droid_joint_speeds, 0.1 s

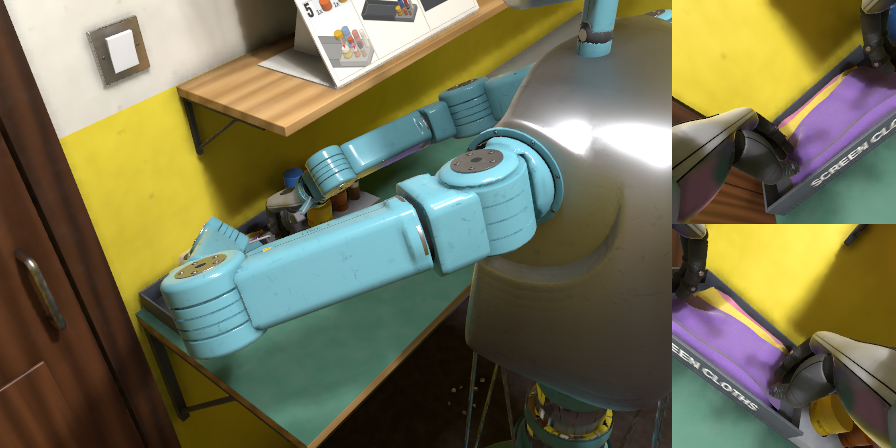R joints 69 -10 -86 61 22 -73 82, 546 121 64, 7 5 -100, 100 -1 7, 10, tips 15 34 124, 21 59 126, 4 60 125. L joints 81 60 -102 99 38 -38 68, 549 313 63, 8 -5 -100, -100 2 -8, 13, tips 15 -33 124, 21 -61 126, 4 -61 125. Torso joints 336. Base. Camera -217 738 813, 57 -57 -60, -75 -66 -9

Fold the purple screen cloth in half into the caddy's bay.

[0.04, 0.04, 0.04, 0.13, 0.02, -0.10, -0.01, 0.82, -0.002, -0.053, 0.001, 0.000, 0.055, 0.004, 0.000, 0.050, 0.001, 0.06, 0.06, 0.02, 0.10, 0.06, -0.07, -0.04, 0.79, 0.000, 0.054, 0.001, 0.001, -0.055, 0.001, 0.000, -0.052, 0.001, 0.000, 0.000, 0.000, 0.00]
